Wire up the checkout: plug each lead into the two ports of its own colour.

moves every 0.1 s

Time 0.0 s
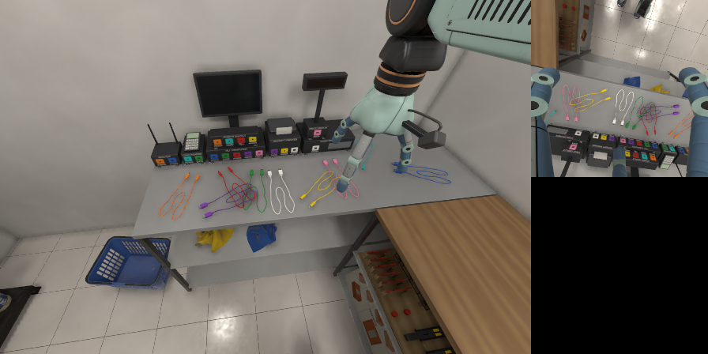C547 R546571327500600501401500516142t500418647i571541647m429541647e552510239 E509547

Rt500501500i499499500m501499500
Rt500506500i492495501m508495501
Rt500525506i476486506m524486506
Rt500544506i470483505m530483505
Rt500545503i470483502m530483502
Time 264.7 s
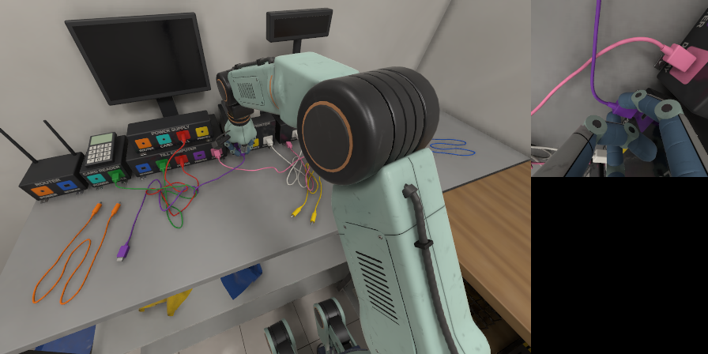C547 R479612384495597523468477592021t500528602i514500644m486500645e523532296 E479547

R498499505
R498500505
R499500505
R499500504
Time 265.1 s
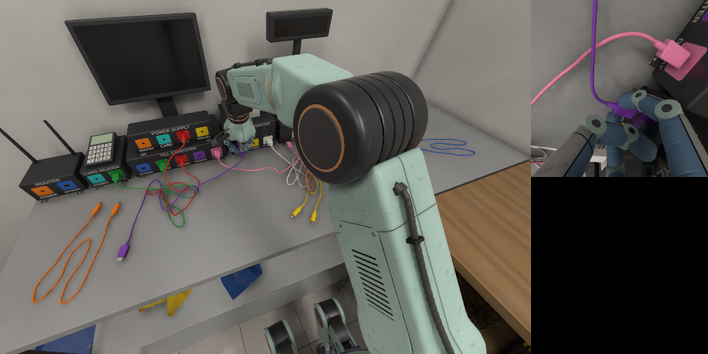C547 R478612386495597523468477592021t500529602i514499644m486500645e522533297 E479547

R499500504501500500500
R498500505502500501500
R498500505503500501500
R499500504503500501500
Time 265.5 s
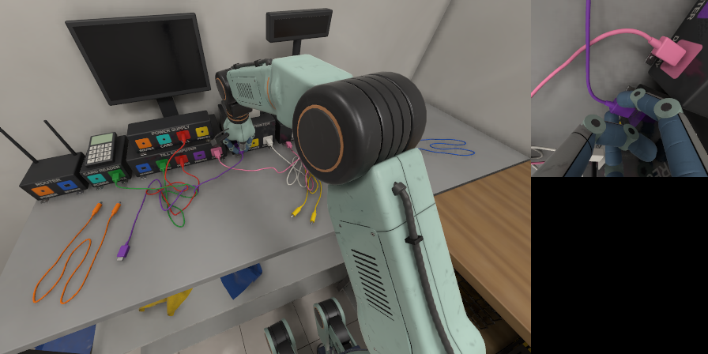C547 R477612387494597525469474591022t500528602i515497644m487496643e522533298 E479547

hold
R499501503
hold
hold
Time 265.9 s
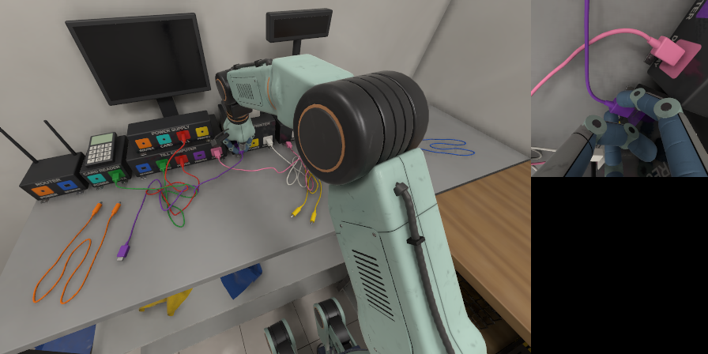C547 R477612388494596526469474591022t500528602i515497643m487496643e522533298 E479547

Rt500498496
Rt500497495
R500501504501500501500t500498495
R501502505502500501500t500501502
R500501506503500501500t500502505
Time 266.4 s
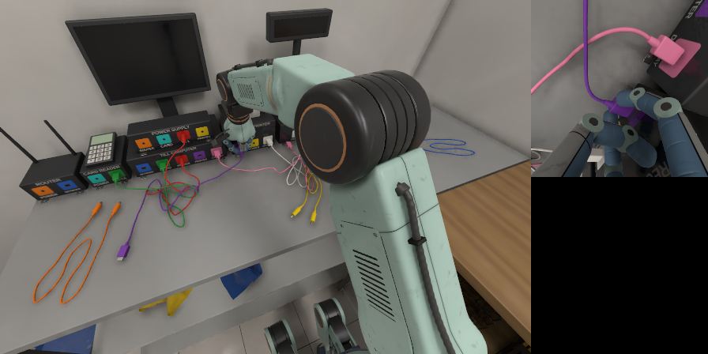C547 R477612388493596527469472591021t500526598i515495643m488495642e522533297 E479547

R498501506503500501500m523503489
R499499505503500501500
R500499506t500500497
R500500507502500500500t500499493
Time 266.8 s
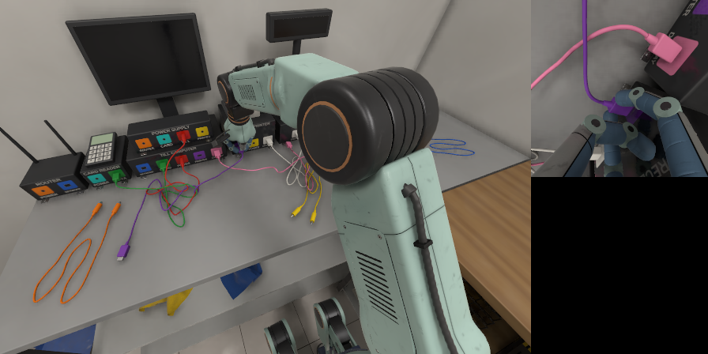C547 R477612389492595530469469590022t500527602i515494643m488495642e523532297 E479547

R501503507t500498494
R500505506502500501500t500497494i475505489
R498506505t500501502
R497502505t500502505i475507491
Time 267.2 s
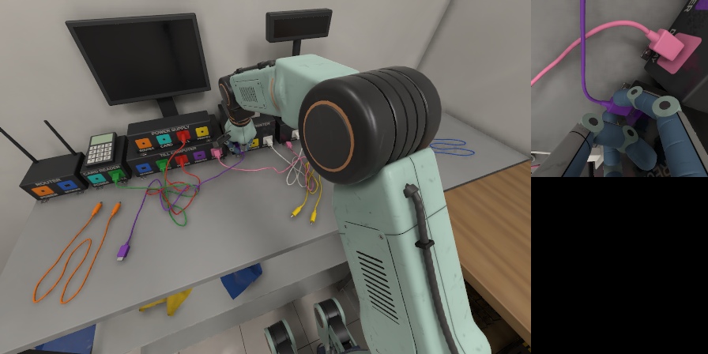C547 R477613389491594532469467589021t500525595i515492641m487493642e523532296 E479547

R496499505502500500500
R497497506
R499497507t500502505
R499500507502500501500t500503502
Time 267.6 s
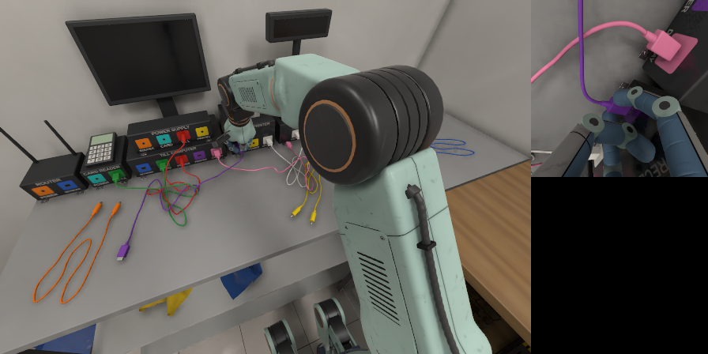C547 R477612389491594533469466589022t500526602i515492642m487493642e523531296 E479547

R500502508t500503494
R499503508t500501489
R497503507t500500491
R497501506t500498493
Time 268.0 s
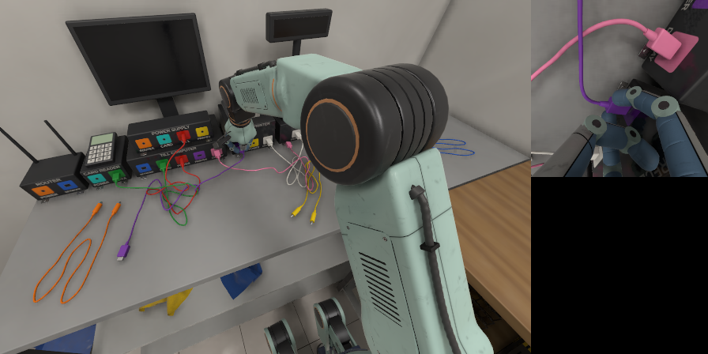C547 R477612390491593535469464588024t500528595i515491641m487493642e523531295 E479547

Rt500501508
Rt500501510
hold
Rt500500510
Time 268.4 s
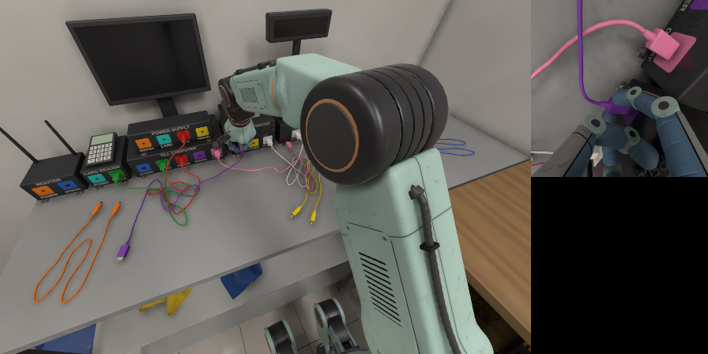C547 R477612390490593535470464588024t500528596i514492642m487493642e523531296 E479547

Rt500498511
Rt500497511
R497504506
R497504505498500499500
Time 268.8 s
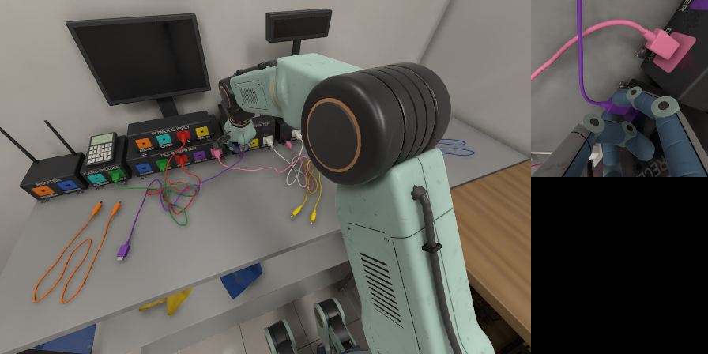C547 R477612390490593536470463588022t500525603i514492642m487493642e523530295 E479547

R497502505
R498501506
R499502507
R500505507
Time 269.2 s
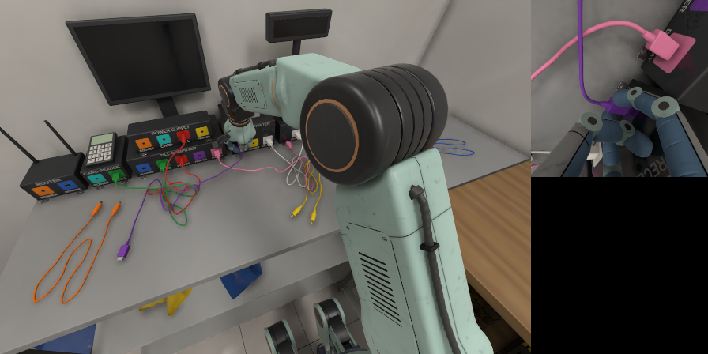C547 R477612390490593535469464588021t500525605i514492642m487493642e523531296 E479547

R499507506
R498507506
R497504506
R496501506500500500500
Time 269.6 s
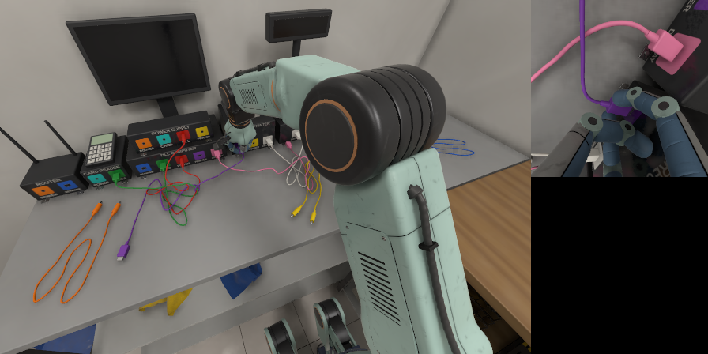C547 R477613390491593535469464588021t500525605i514492642m487493642e523531296 E479547

R497499506
R498498506
R499501507
R499503507
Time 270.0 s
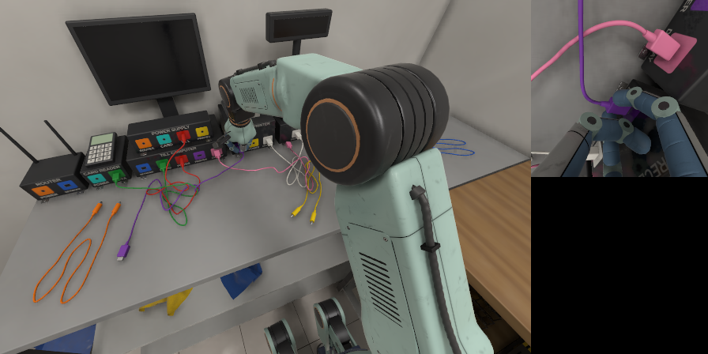C547 R477612390490593535469464588021t500524607i514492642m487493642e523530295 E479547

R499504507
R498504506
hold
hold
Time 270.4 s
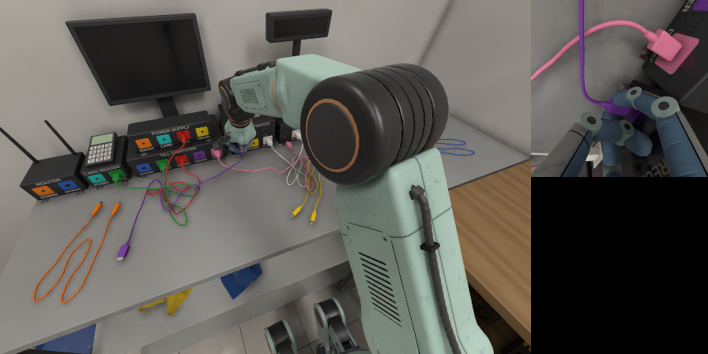C547 R477612390490593535469464588021t500525606i514492642m487493642e523531295 E479547

R498502507
hold
hold
R497502506
R496502505499501500500
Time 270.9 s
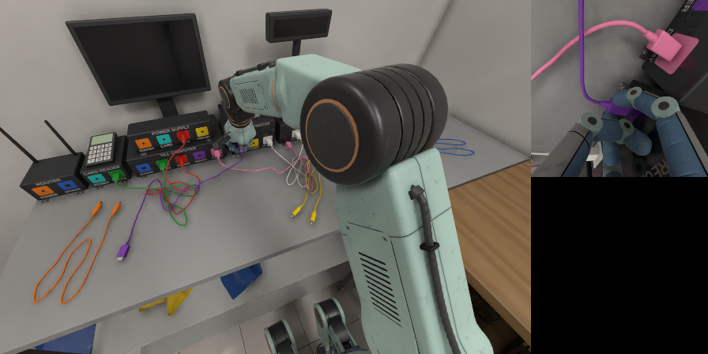C547 R477612390490593535469464588021t500524606i514492642m487493642e523531295 E479547

R497500505
R498499506
R499501507
R500504507
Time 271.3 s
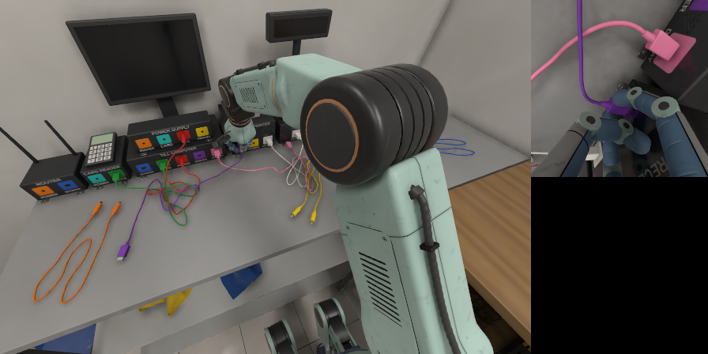C547 R477612390490593535470464588021t500524607i514492642m487493642e523531296 E479547

R499506506
R498506506
R497504506
R496501506
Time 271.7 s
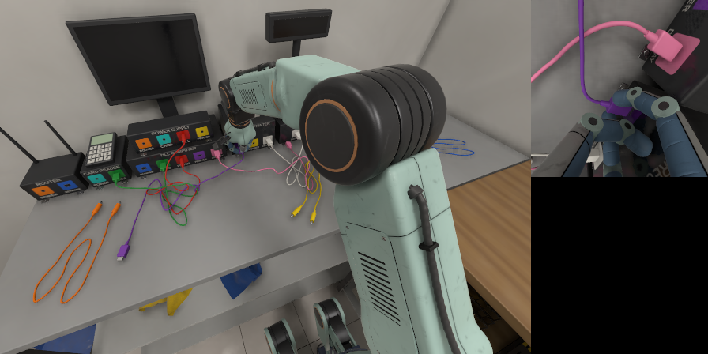C547 R477613390490593535470464588021t500524605i514492642m487493642e523531296 E479547

R497499506
R498498507
R499501507
R499503507
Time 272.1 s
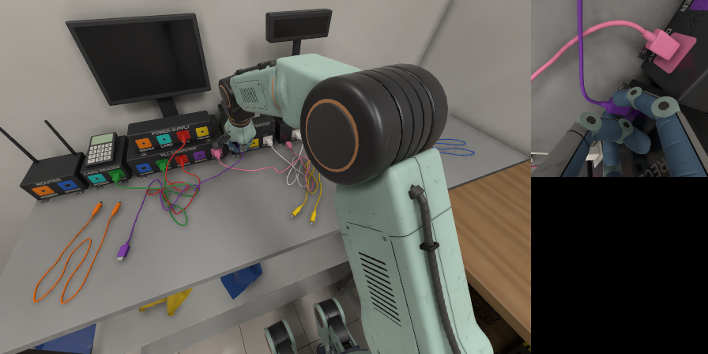C547 R477612390490593535470464588021t500524607i514492642m487493642e523531296 E479547

R498504507500500500500
R497504506
hold
hold
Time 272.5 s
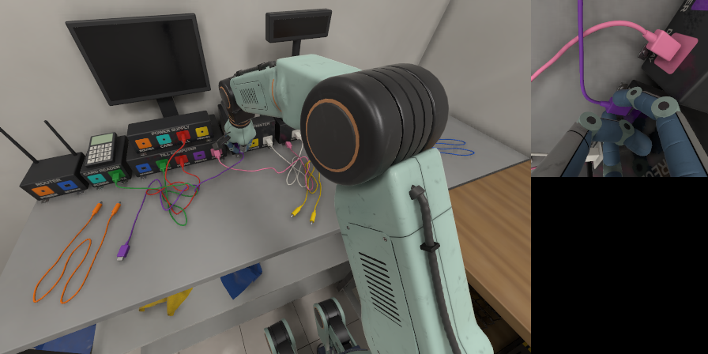C547 R477612390490593535470464588021t500524606i514492642m487493642e523531295 E479547

R498502507
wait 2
R497502506
R496502505499500499500
R497500505
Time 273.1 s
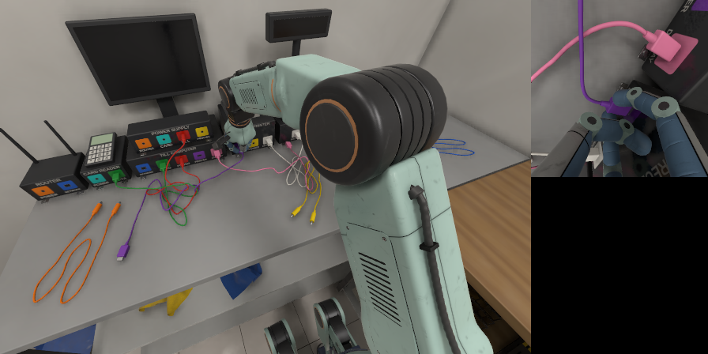C547 R477612390491593535470464588021t500524607i514492642m487493642e523531295 E479547

R498499506
R499501507
R499503507
R499505506
